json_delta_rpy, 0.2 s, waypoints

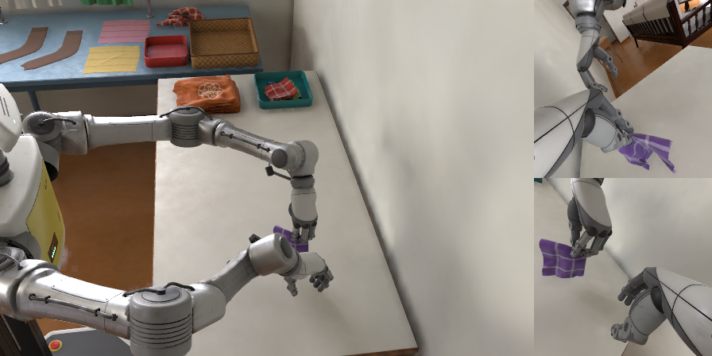R 731 -151 166, 0 0 -100, 93 36 0, 44, tips 14 21 134, 25 81 136, 7 81 135, -12 81 131. L 748 25 148, 0 0 -100, 2 100 0, 0, tips 17 -41 135, 27 -53 135, 5 -54 136, -11 -51 132. Base. Camera 498 -952 1288, 12 73 -68, 99 -14 2

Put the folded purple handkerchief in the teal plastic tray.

{"right": {"thumb": {"thumb_x": -0.4, "thumb_y": -0.3, "thumb_z": -0.2}, "index": {"index_x": -0.1, "index_y": 0.8, "index_z": -0.1}, "middle": {"middle_x": 0.0, "middle_y": 0.1, "middle_z": 0.0}}, "left": {"position": {"x": -2.4, "y": 0.5, "z": 5.9}, "rotation": {"roll": 0.0, "pitch": 0.1, "yaw": 0.1}, "thumb": {"thumb_x": 2.7, "thumb_y": -26.7, "thumb_z": -10.6}, "index": {"index_x": -5.5, "index_y": 14.2, "index_z": -5.8}, "middle": {"middle_x": 0.1, "middle_y": 8.2, "middle_z": -4.4}, "ring": {"ring_x": 0.0, "ring_y": 0.1, "ring_z": 0.0}}, "base": {"forward": 0.0, "left": -0.1, "turn_left": 0.0}}
